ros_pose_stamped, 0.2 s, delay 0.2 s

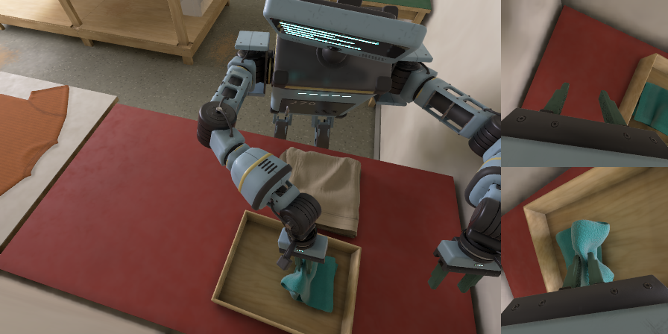R 689 -46 103, 35 20 -91, -22 -93 -29, 13. L 708 276 173, 42 0 -91, -1 -100 0, 57. Base. Camera 838 -174 833, -52 -5 -85, -10 100 0
right_pose: {position: {x: 0.6889, y: -0.0456, z: 0.1033}, orientation: {x: -0.969, y: 0.133, z: -0.164, w: 0.125}}
right_gripper: {position: 0.0131}
left_pose: {position: {x: 0.7083, y: 0.2762, z: 0.1730}, orientation: {x: -0.977, y: 0.005, z: -0.214, w: 0.001}}
left_gripper: {position: 0.0566}
base: {forward: 0.0000, left: 0.0000, turn_left: 0.000}

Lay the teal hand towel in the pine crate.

right_pose: {position: {x: 0.6839, y: -0.0719, z: 0.0829}, orientation: {x: -0.976, y: 0.127, z: -0.153, w: 0.088}}
right_gripper: {position: 0.0075}
left_pose: {position: {x: 0.7082, y: 0.2766, z: 0.1725}, orientation: {x: -0.977, y: 0.005, z: -0.214, w: 0.001}}
base: {forward: -0.0001, left: -0.0001, turn_left: 0.000}
